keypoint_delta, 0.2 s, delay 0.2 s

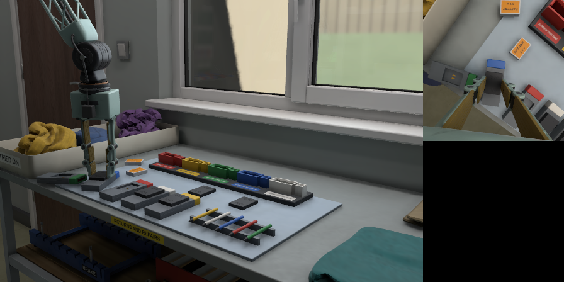R -337 383 1322, 1 100 4, 98 0 -19, 46. Base. Camera 439, 0 22 98, 100 0 0

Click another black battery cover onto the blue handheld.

R500502500484501503516501497 B500500500
